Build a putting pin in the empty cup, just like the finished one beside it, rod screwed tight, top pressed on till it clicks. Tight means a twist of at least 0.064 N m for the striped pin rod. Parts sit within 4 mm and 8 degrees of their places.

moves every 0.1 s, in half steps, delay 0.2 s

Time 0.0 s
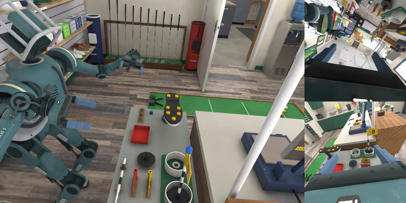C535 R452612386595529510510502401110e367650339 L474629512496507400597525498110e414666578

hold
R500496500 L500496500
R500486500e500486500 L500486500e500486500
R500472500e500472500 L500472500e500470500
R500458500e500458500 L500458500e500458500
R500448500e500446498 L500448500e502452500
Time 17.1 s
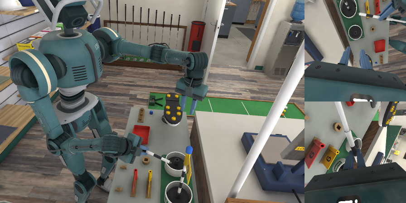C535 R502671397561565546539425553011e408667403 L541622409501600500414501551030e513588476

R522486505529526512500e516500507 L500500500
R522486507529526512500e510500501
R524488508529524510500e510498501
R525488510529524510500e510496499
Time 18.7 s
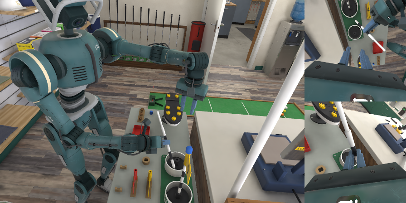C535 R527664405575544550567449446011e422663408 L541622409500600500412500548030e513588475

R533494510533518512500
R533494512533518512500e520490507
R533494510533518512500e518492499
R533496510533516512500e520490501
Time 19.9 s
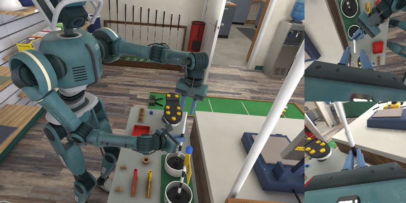C535 R543662410580533550553500415011e430658408 L541622409500600500412500548030e513588475

hold
R498502500 L500502500500500500496
R498506498502500500500 L500508500
R498512496504500500500 L500520500
R498518496504500500500 L500532500500500498500
R496520496504500502500 L502546500
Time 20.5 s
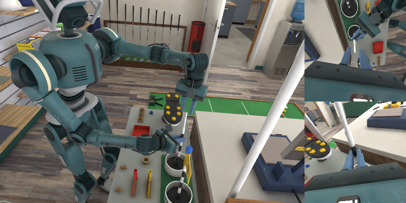C535 R542664409580532551553501415011e430659408 L541624409500600500412500548026e513589476

R496518494 L502556502
R498516496 L502554502
R500512498 L500546500
R500508500 L500532500
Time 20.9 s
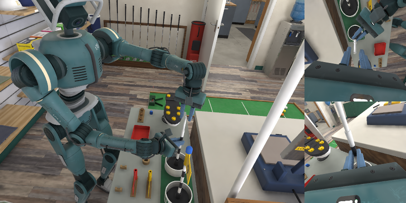C535 R542667409580532551553503415011e429659408 L541634409500600500412500548026e514595478

R500506500 L500520500
L500510500
L500504500
hold
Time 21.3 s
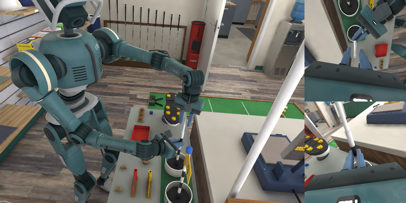C535 R542668409580532551553503415011e429659408 L541639409500600500412500548026e514598478

L500500500500500500474
hold
hold
L502502500
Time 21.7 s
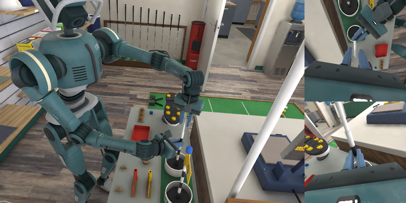C535 R542668409580532551553503415011e429659408 L541639409500600500412501548008e514598478

hold
hold
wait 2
R500502500502500500529 L500502500500522500500
L500502500500548500500
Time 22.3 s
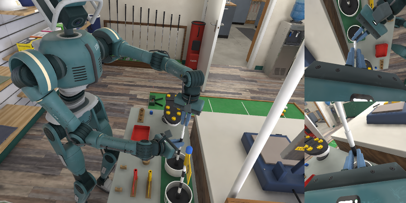C535 R542668409580532551553503415011e429659408 L541639409500600500413500548007e514598478

R498500500 L500504500500578500500
R494498496 L500504500500598500500
R483494487 L500504500500610500500
R469490478498500500500 L502506500500614500500
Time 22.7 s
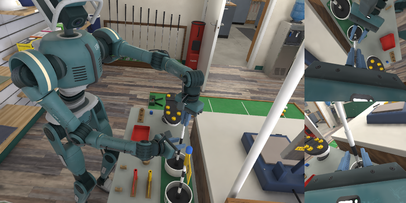C535 R541668408580532552553503416040e429659408 L541639409501600500446501584007e514597479

R458490473494498504500 L502506500500614500500
R454494471489494507500 L502506500500614500500
R456508473483490511500 L502506500502614500500
R461518479477486514500 L502506500502614500500
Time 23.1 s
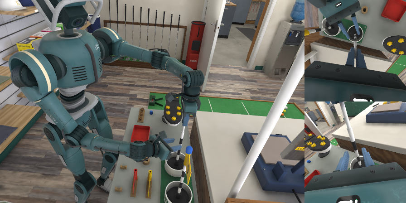C535 R533666403578536551555501416040e424662405 L541639409501600499523501597007e515596479

R467526484473482518500 L500506500500614500500
R471530486471480518500 L502506502500614500500
R473534486471480520500 L502506500502614500500
R471532486473478520500 L502506500502614500500
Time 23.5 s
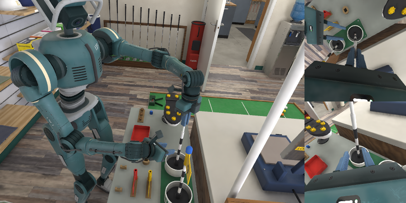C535 R526671400567554552565493424040e422661398 L541639409501600499586500551007e515595479

R471530484473478520500 L500506500502614500500
R471530486475476520500 L502506502500614500500
R471530486475476520500 L502506502500614500500
R469530484475474520500 L502506500502612500500
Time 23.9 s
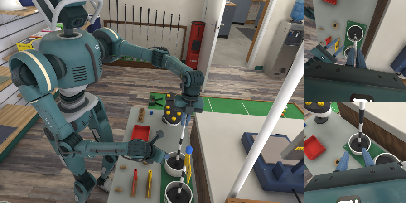C535 R520677397550572549577490437040e424658391 L541639409500600499596499473007e515594479

R469528484477474520500 L502506500502612498500
R469528484479474521500 L502506500500614498500
R471526486479474521500 L502506502500614500500
R473524486481476521500 L502506500500614500500
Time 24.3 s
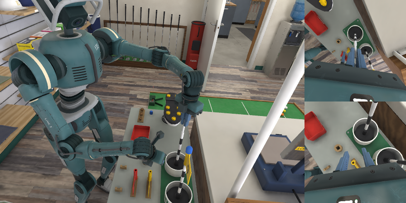C535 R513684394527587542590493456040e426655386 L541639409500600499539499408007e515593480

R477520486485480517500 L502506500502614498500
R483514491491486511500 L502506500500614498500
R490508495496492506500 L502506500500614500500
L502506500500610500500
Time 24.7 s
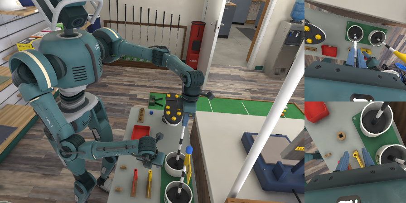C535 R508687392512592536595499469040e429652383 L541639409500600499461499408007e515592480

R502502500 L500504498500592498500
R502502500500500502500 L502504500500564498511
L502504500500514500500
R500498500500500500500 L502504500500466500500
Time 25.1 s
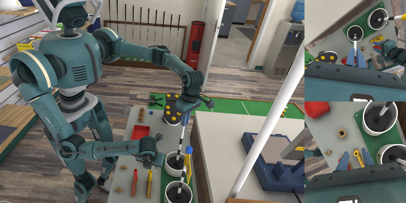C535 R508688392512593536595500469040e429651383 L541639409501600500419500441012e515592480

R500500502 L498500498500424500500
Re500500500 L500498500500398498500e500508498
L500500500500386498500
R500500500 L500500500500384500500
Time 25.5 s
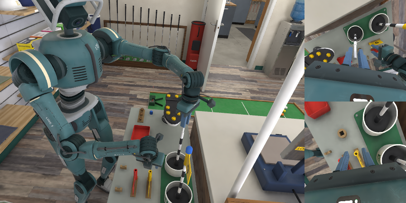C535 R508688392511593536595500469040e430651383 L541640409501600500452500412018e515593479

L500500500500384500500
L500500500500384500500
L500500500500384498500
L500500500500384498500
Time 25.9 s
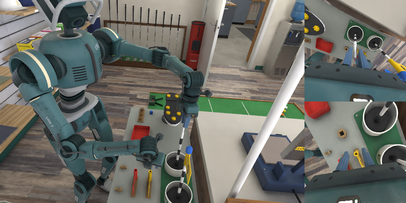C535 R508688392512593536595500469040e429651383 L541640409501600500533500405018e515594479

L500500500500384498500
L500502500498384500500
L500500500498384500500
L500500500500384500500
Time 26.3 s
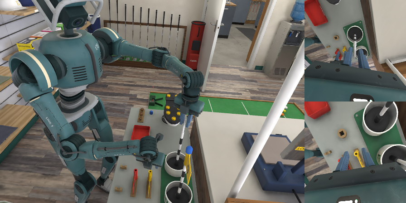C535 R508688392512593536595500469040e429651383 L541640409501600500592499460018e515594479

L500500500500384500500
L500500500500384498500
L500500500500384498500
L500500500500384500500e498508500
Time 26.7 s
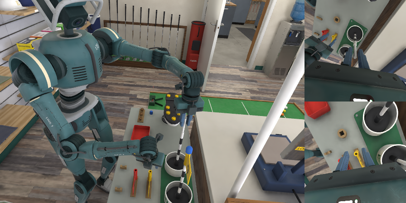C535 R508688392512593536595500469040e429651383 L541640409501600500587499550018e515595479

L500500500500384500500
L500500500500384500500
L500500500500384498500
L500502500500384498500
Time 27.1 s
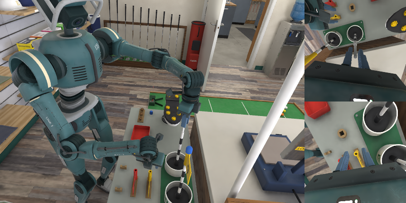C535 R508688392512593536595500469040e429651383 L541640409501600500532500595018e515596479

L500500500500384500500
L498500500500384500500
L500500500500384500500e498510494
L500500500500384500500
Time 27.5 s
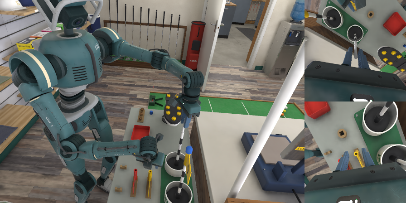C535 R508688392512593536595500469040e429651383 L541640409501600500452501588018e514597479

L500500500500384500500
L500500500500388498482
L498502500500406500500
L500500500500432500500
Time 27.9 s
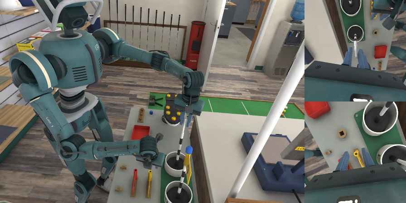C535 R508688392512593536595500469040e429651383 L541640409501600500403501525018e514598478

L500500500500462500500
hold
hold
hold
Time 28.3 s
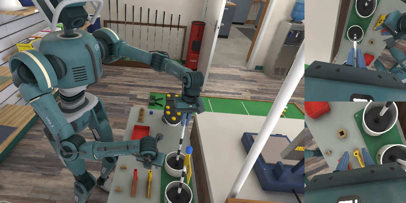C535 R508688392512593536595500469040e429651383 L541640409501600500400500493007e514599478

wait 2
R500508500500500500496 L500500500500522500500
R498518498 L500500500500550500500
R498534498500502500500 L500500500500580500500
R496546496 L500500500500602500500
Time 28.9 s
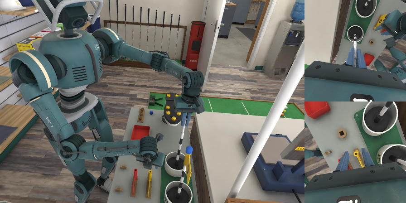C535 R508689392512593536595500469036e429652383 L541640409501600500400501509007e514599478

R496554498500502500500 L500500500500614500500
R496552498 L502500500500616500500
R498538498 L502500500500616500500
R500522498500502500464 L500500500500616500500
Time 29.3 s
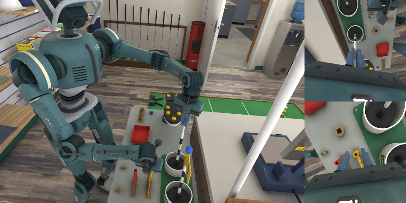C535 R507698392512593536595500468036e428654384 L541640409501600499427501569007e514597479

R500510500 L500500500500616500500
R500504500500500500500 L500500500502616500500
L500500500502616500500
L500500500500616500500
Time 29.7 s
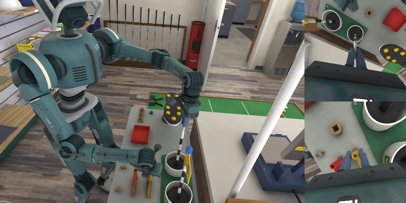C535 R507703391512593536594500467017e427654385 L541640409500600499501501600007e515596479

L502500502500618500500
R500498500 L500500502500616500500
R500492500 L500500500500616500500
R500482500 L500500500502616500500
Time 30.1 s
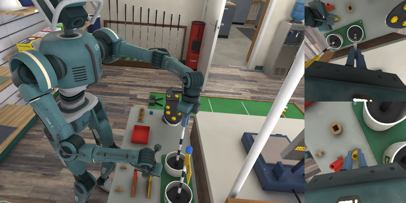C535 R507703391512593535595500467016e427654385 L541640409500600499575500566007e515595479

R500464500 L502500500502616500500
R500444500 L500500502500616500500
R500428500e505486484 L500500502500616498500
R500418500 L500500500500616498500
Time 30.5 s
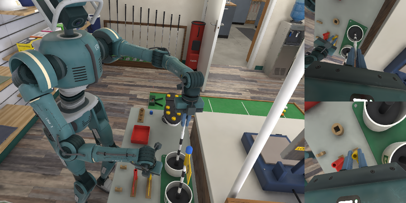C535 R507696391512593535595500467016e428653384 L541640409500600499598500480007e515594480

R500418498 L502500500502618498500
R500424500 L502500500502618498500
R502438500 L502500500502616498500e498502498
R502454500e509484485 L502500500500616500500
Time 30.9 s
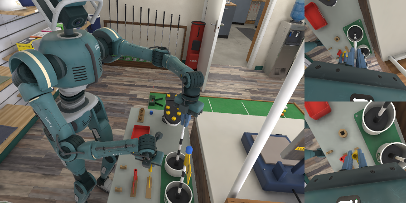C535 R507681391512593535595500468016e430650381 L541640409500600499560499420007e515593480

R500476500e501484480 L500500500500616500500
R500490498e497488482 L500500500500616498500
Re499496492 L500500500500616498500
R500500500 L502500500500612500500
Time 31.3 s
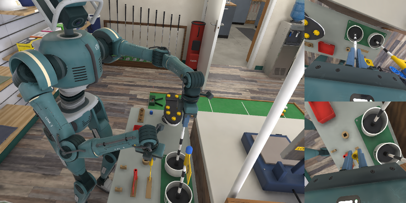C535 R507673391512593535595500468016e431647378 L541640409500600499482499402007e515593480

L502500500500594500500
L500500500500566498511
L500500500500516498500
L500500500500466498500
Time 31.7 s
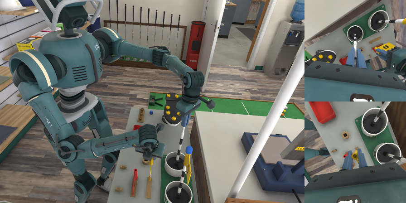C535 R507673391512593535595500468016e431647377 L541640409500600499421500438007e515593480

L500500500500422500500
L500500500500398500500
L500500500500386500500
L498500500500384500500
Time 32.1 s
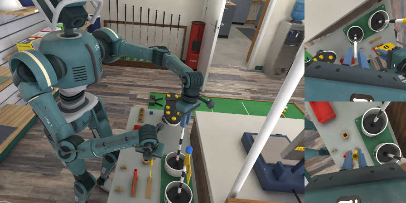C535 R507673391512593535595500468016e431647377 L541640409501600499452500412018e515593480

L500500500500384500500
L500500500500384500500
L500500500500384500500
Re500500500 L500500500500384498500e498510498
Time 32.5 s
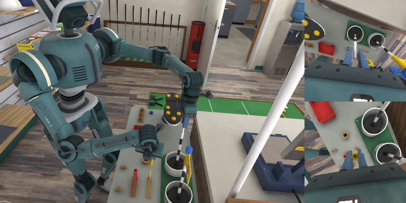C535 R507673391512593535595500468016e431647378 L541640409501600500532499405018e515593480

L500500500500384498500
L498500500500382500500
L500500500500382500500
L500500500500384500500
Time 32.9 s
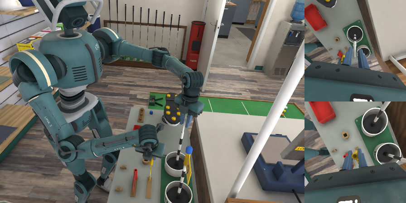C535 R507673391512593535595500468016e431647378 L541640409501600500586499450018e515595479

L500500500500384498500
L500500500500384498500
L500500500500384498500
L500500500500384500500
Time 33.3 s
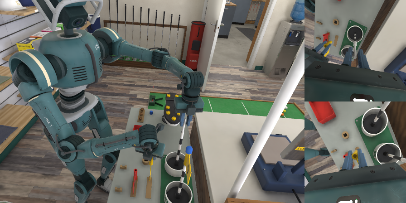C535 R507673391512593535595500468016e431647378 L541640409501600500595499530018e515595479

L500500500500384500500
L500500500500384500500
L500500500500384498500
L500502500500384498500
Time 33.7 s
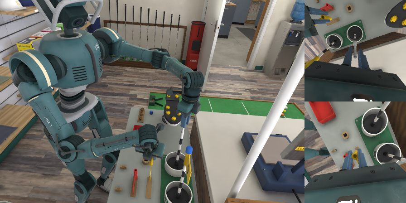C535 R507673391512593535595500468016e431647378 L541640409501600500542500591018e514596479

L500502500500384498500
L500500500500384500500e496514498
L500498500500384500500
R500500500 L500500500500384500500
